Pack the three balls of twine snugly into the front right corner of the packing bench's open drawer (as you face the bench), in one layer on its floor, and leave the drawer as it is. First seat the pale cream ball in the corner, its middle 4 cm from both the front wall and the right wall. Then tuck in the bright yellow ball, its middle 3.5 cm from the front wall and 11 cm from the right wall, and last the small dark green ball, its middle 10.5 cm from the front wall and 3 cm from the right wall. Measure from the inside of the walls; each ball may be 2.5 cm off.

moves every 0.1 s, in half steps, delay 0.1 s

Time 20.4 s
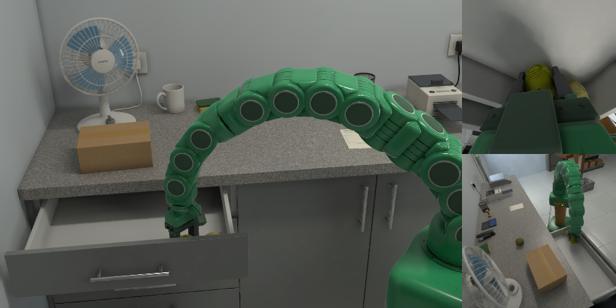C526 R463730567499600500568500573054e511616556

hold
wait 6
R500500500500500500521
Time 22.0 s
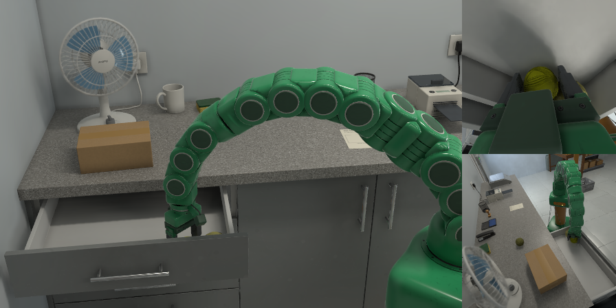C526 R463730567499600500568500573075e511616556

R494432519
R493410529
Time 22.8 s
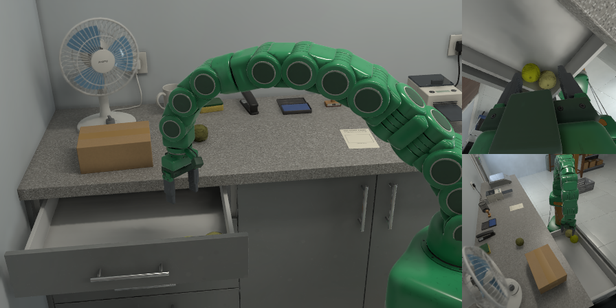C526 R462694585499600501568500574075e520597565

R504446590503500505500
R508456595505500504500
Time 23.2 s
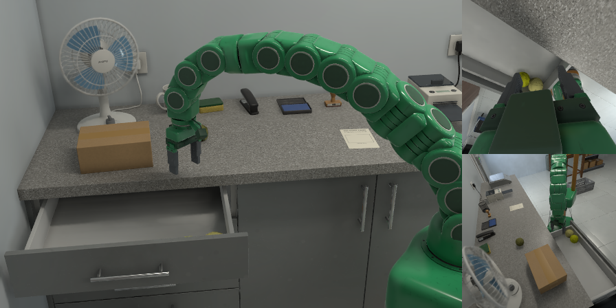C526 R463683605496600503567500574075e524593577

R510488605507500507500
R510496605507500507500
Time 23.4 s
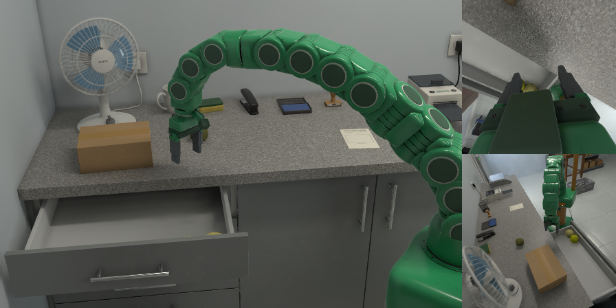C526 R463681616493600505567500575078e525593583

R511496607507498507500
R508494606507498507500
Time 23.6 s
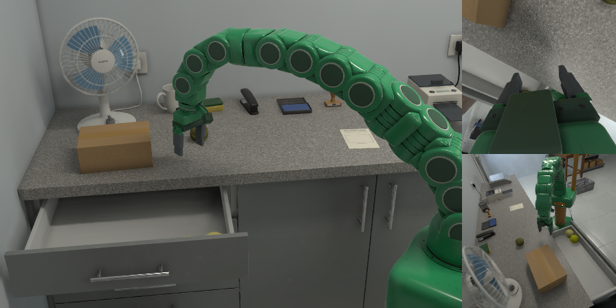C526 R464681628491599507566500575078e527594590

R508492606507498507500
R510494605507498507500
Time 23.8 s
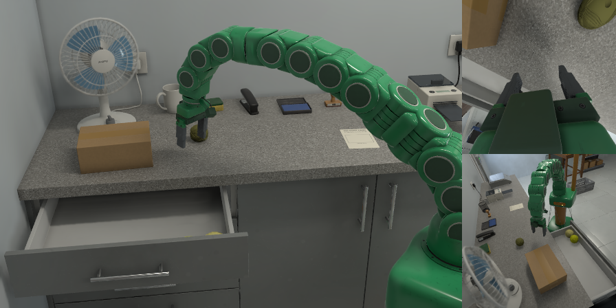C526 R465680640488599510566500575078e528597597

R510496608507500507503
R509496604507500507500
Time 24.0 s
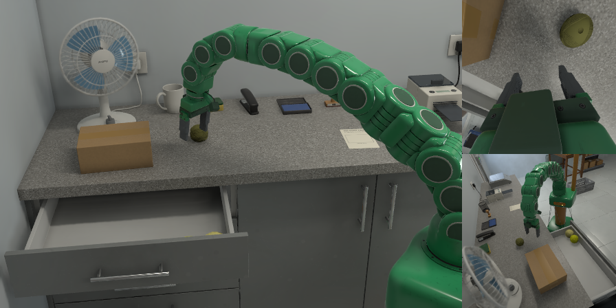C526 R466679651486598512565500576078e530599604

R508496599507498507500
R505494587507498507500
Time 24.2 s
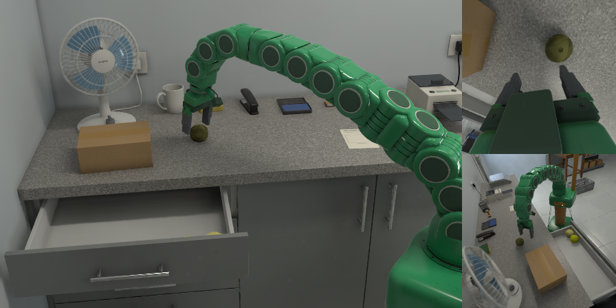C526 R467679663484598514565500576081e531603610

R504498565
R503496542502500503500
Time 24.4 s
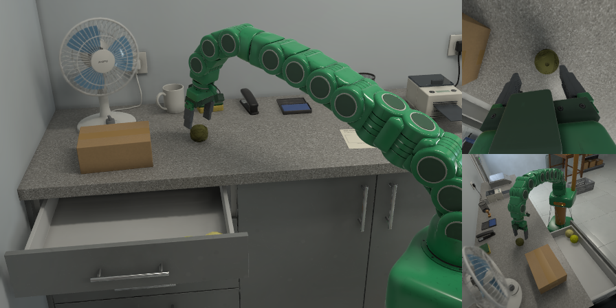C526 R468679672481597516565500576081e531608616

R502500520502500503500
hold
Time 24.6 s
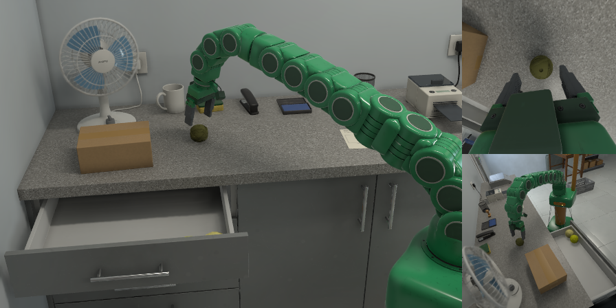C526 R468678676481597516565500576081e531611619

R500500500
hold
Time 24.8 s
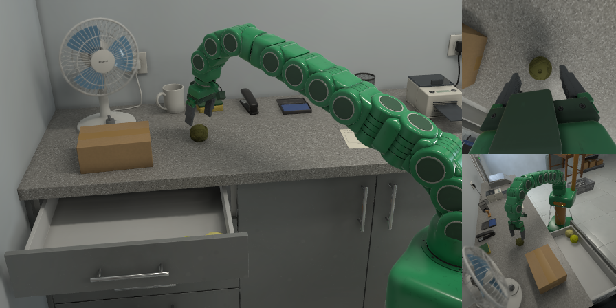C526 R468679676480597517565500576081e532610619

R500502500
R497518502
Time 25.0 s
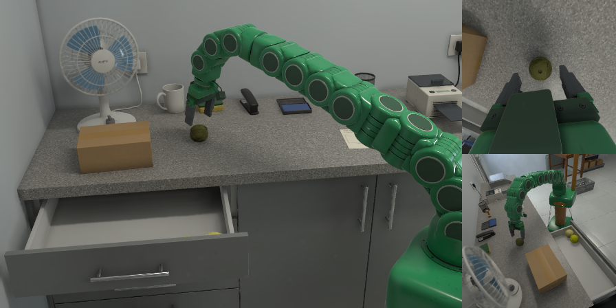C526 R468679676480597517565500576081e532610619

R495538506
R493554507
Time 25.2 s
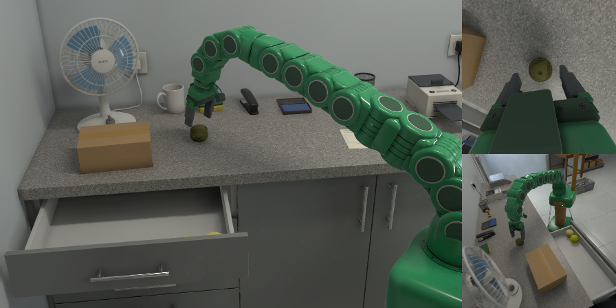C526 R467681676480597517565500576081e532611620

R491558509
R491548509
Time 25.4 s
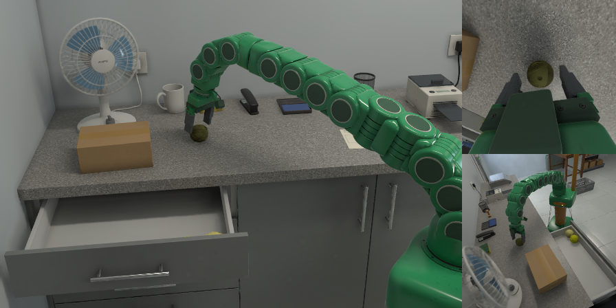C526 R467688677480597517565500576081e530615621

R495532506
R497516502
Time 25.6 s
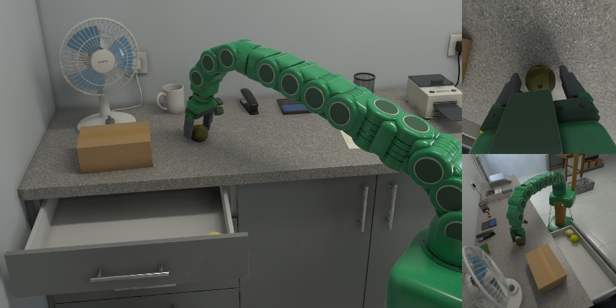C526 R466693678480597517565500576081e529619621

hold
R500500500
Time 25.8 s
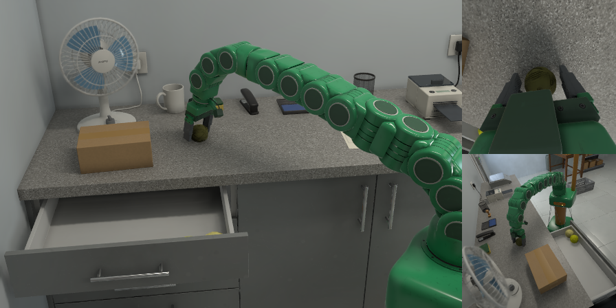C526 R465694678480597517565500576081e529620622

hold
R500500500500500500469
hold
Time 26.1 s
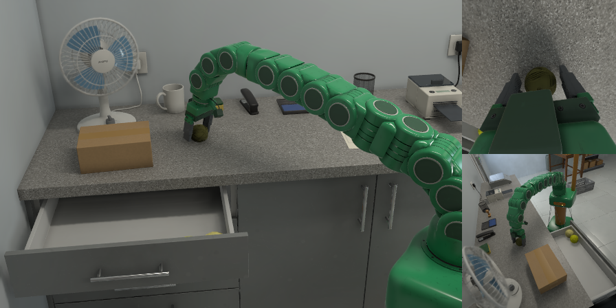C526 R465694678480597517565500576081e529620622

hold
hold
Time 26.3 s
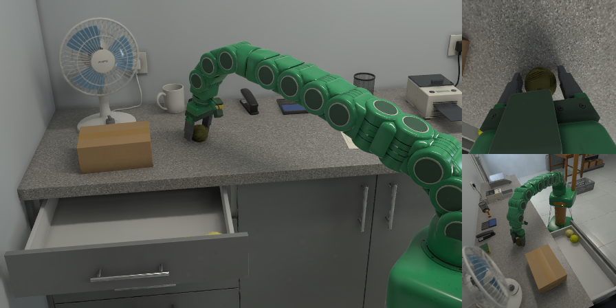C526 R465694678480597517565500576067e529620622

hold
hold
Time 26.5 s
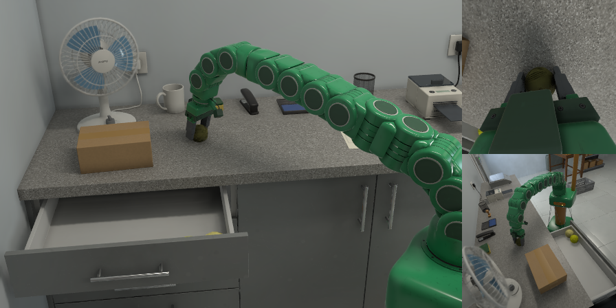C526 R465694678480597517565500576056e529620622

R502496499
R502484496
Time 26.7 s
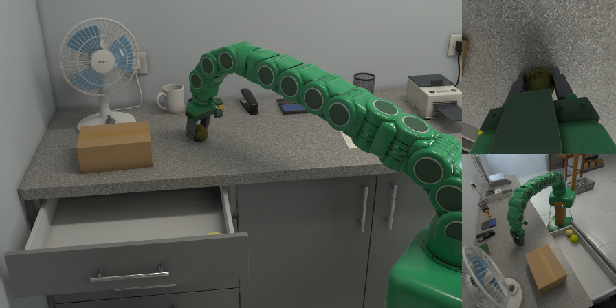C526 R465694678480597517565500576054e529620622

R503468493
R503456483
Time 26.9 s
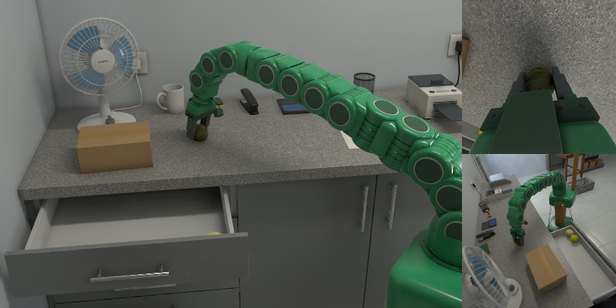C526 R466693678480597517565500576053e529619622

R504452475
R504460475
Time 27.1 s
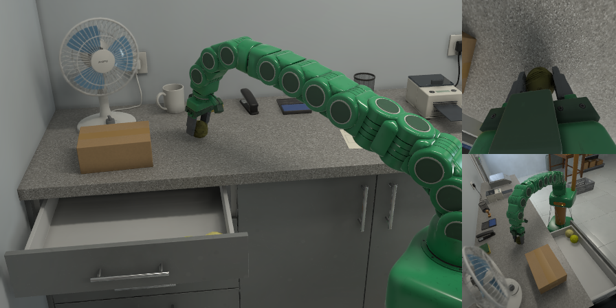C526 R466688676480596517565500576053e530616620

R503476481
R500486490
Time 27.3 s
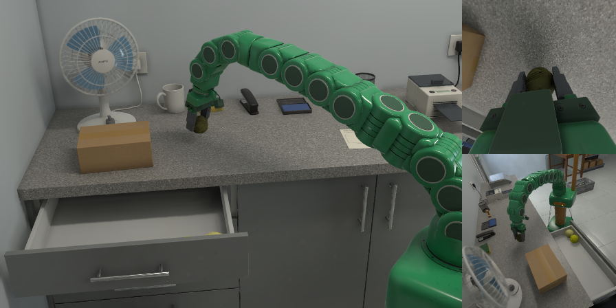C526 R466684673480596517565500576053e531611618

hold
hold
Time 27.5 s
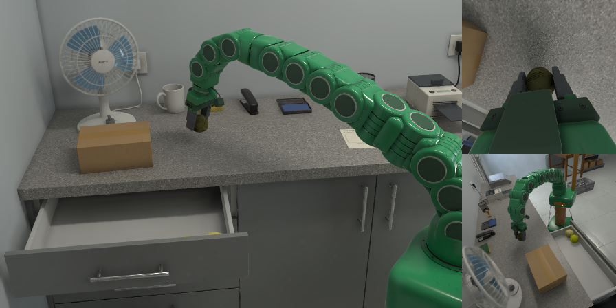C526 R467682672480597517565500576053e531609617

hold
R502500472498498497500
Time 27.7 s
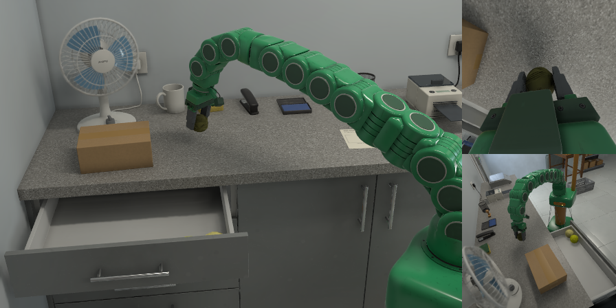C526 R467682672480597517565500576053e531610617

R506500439497498495500
R510496413495496493500
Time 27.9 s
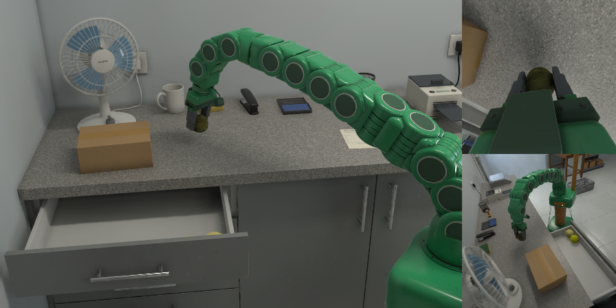C526 R467682670481597516564500577053e531608616

R513500396491496491500
R511498390490496490500
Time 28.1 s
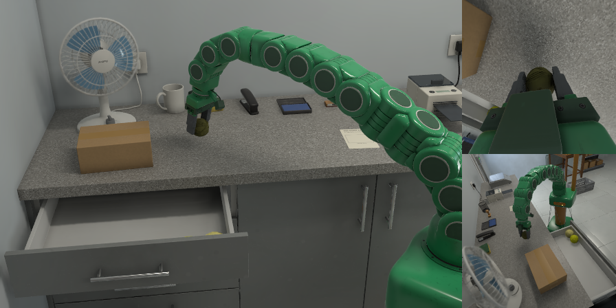C526 R468682661483597515563500577053e532603610

R510498388490496490500
R511502387492496489500
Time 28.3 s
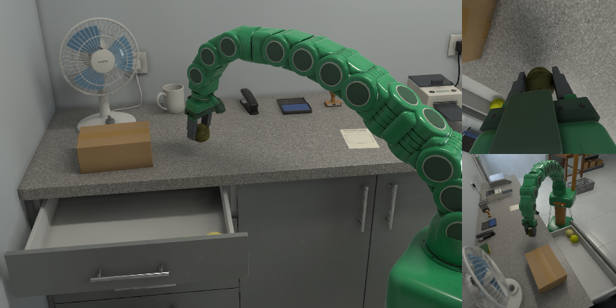C526 R469682649486598512562500578053e533598604

R511498387492496489500
R513506386490496490500
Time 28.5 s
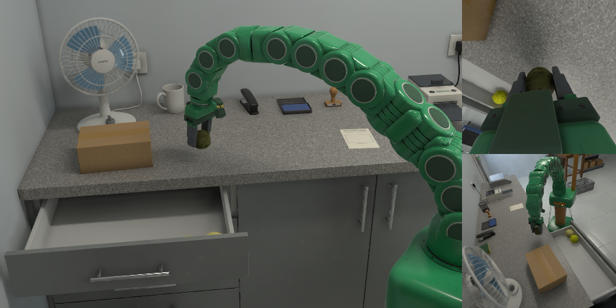C526 R470682637489599509561499579053e533594597

R513510389491496491500
R512522392491496491500
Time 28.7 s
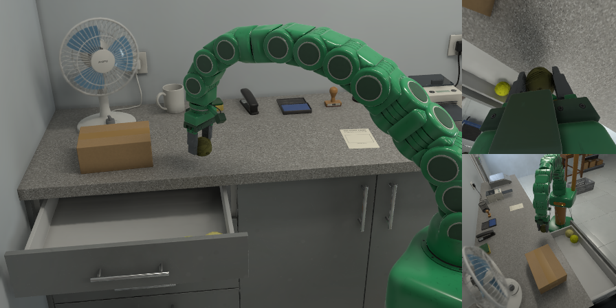C526 R472683625493600506560499580053e532591590

R510534395491496491500
R510552405493496493500
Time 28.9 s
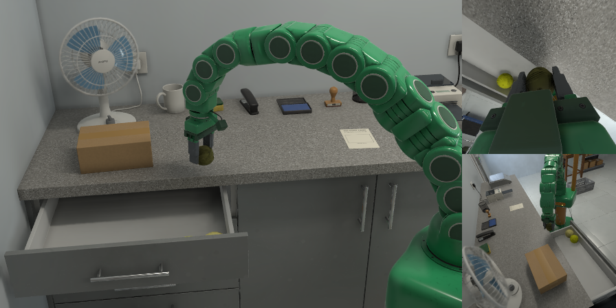C526 R474685613495600504559499581053e532589583

R509568418494498495500
R509584435
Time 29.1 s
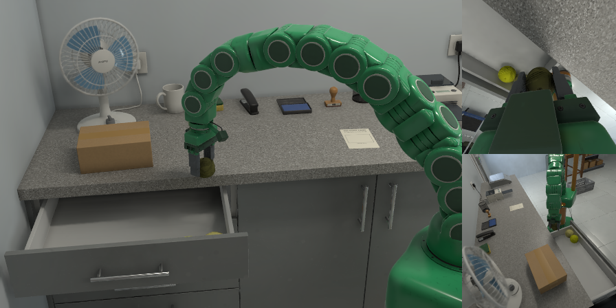C526 R475690602498600502557500582053e530590577

R510598452499500498500
R508602463
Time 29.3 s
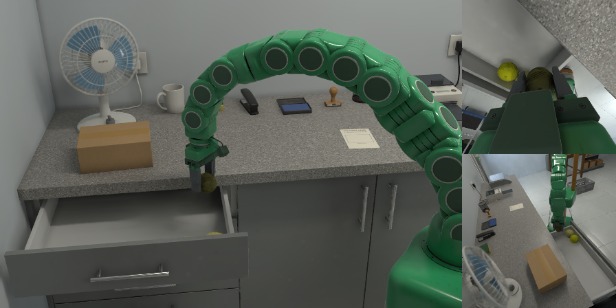C526 R476699595500600500557500582053e528594574

R508600465
R511590473
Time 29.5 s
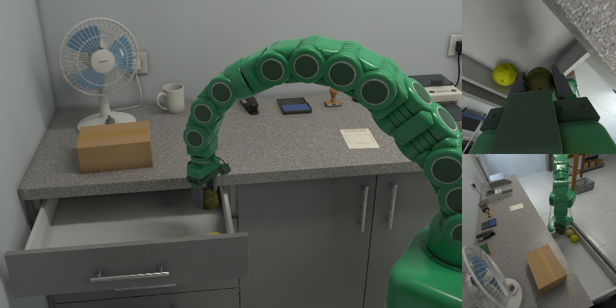C526 R477711591500600500557500582053e525600572

R510572486
R511552492
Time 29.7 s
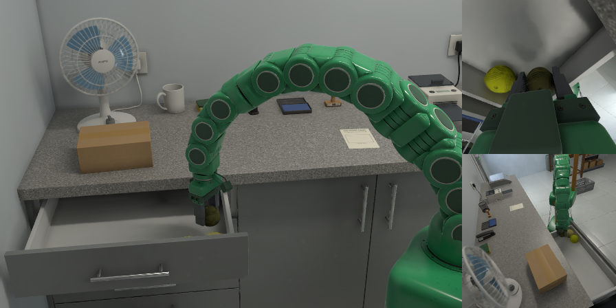C526 R478721588500600500557500582053e522606571

R508534494
R508524494
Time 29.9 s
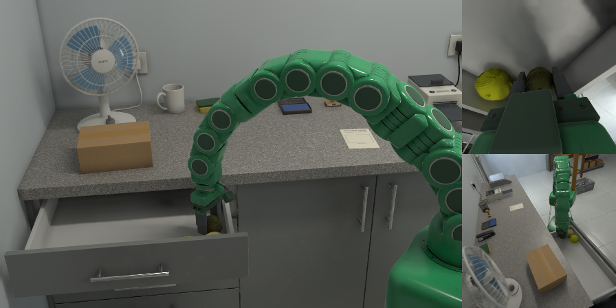C526 R479728587500600500557500582053e521610571

R508520494
hold
